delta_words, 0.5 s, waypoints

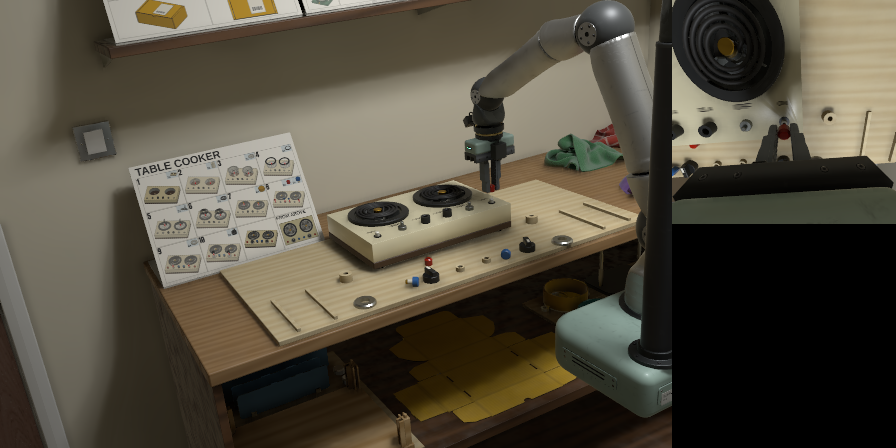R 311 564 1596, 0 100 0, 90 0 43, 17. Base. Camera 690, -4 36 93, 99 11 0

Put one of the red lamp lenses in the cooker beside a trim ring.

R down 28 close 17 B500500500
